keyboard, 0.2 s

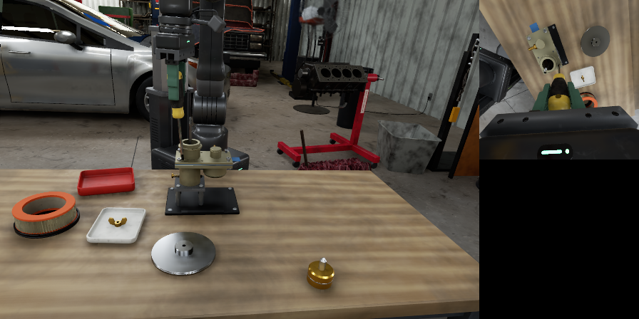R -126 151 713, 0 100 0, -15 0 -99, 32. Base. Camera 439, 3 39 92, 100 -7 0

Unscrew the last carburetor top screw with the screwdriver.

> d1 w1 e25 x10
